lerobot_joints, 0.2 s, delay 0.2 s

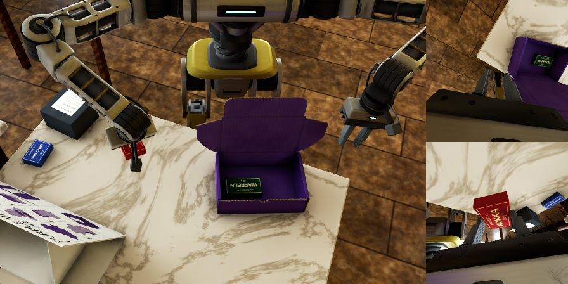R joints 97 54 -109 107 -76 103 27, 330 -287 140, -46 -21 -86, 42 -91 0, 55. L joints 110 75 -109 123 -83 76 46, 370 272 183, 8 -17 -98, -2 -99 17, 30. Torso joints 422. Base. Camera 984 -91 987, -61 2 -80, 1 100 2
{"right_j1.pos": 96.8, "right_j2.pos": 54.0, "right_j3.pos": -109.4, "right_j4.pos": 107.1, "right_j5.pos": -76.2, "right_j6.pos": 102.7, "right_j7.pos": 27.5, "right_grip.pos": 50, "left_j1.pos": 109.7, "left_j2.pos": 75.0, "left_j3.pos": -109.4, "left_j4.pos": 123.1, "left_j5.pos": -82.8, "left_j6.pos": 76.4, "left_j7.pos": 46.2, "left_grip.pos": 28, "t1.pos": 422.3, "forward.pos": 0.0, "left.pos": 0.0, "turn_left.pos": 0.0}

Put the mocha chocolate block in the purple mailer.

{"right_j1.pos": 93.7, "right_j2.pos": 36.1, "right_j3.pos": -105.1, "right_j4.pos": 92.6, "right_j5.pos": -70.3, "right_j6.pos": 101.8, "right_j7.pos": 35.1, "right_grip.pos": 47, "left_j1.pos": 109.6, "left_j2.pos": 75.0, "left_j3.pos": -109.5, "left_j4.pos": 123.1, "left_j5.pos": -82.8, "left_j6.pos": 76.3, "left_j7.pos": 46.1, "left_grip.pos": 28, "t1.pos": 422.4, "forward.pos": -0.1, "left.pos": 0.0, "turn_left.pos": 0.0}
